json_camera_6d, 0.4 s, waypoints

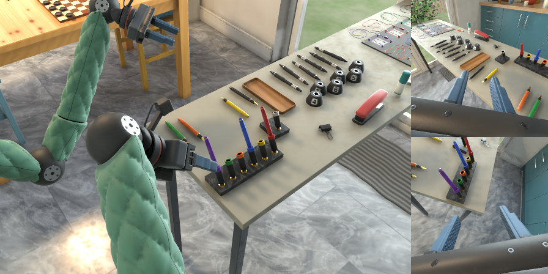R -19 58 737, 61 26 75, 78 -3 -62, 70. L -99 -301 1088, 92 35 15, -22 82 -52, 39. Camera 762, 0 -71 -70
{"right": {"position": [-0.019, 0.058, 0.737], "rotation": [0.134, -0.965, 0.225, 0.785, -0.035, -0.619], "gripper": 0.070}, "left": {"position": [-0.099, -0.301, 1.088], "rotation": [0.309, -0.448, -0.839, -0.222, 0.824, -0.522], "gripper": 0.039}}

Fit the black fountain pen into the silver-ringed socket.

{"right": {"position": [-0.023, 0.091, 0.676], "rotation": [0.138, -0.964, 0.228, 0.784, -0.034, -0.620], "gripper": 0.070}, "left": {"position": [-0.012, -0.266, 1.123], "rotation": [0.397, -0.343, -0.851, -0.473, 0.718, -0.510], "gripper": 0.026}}
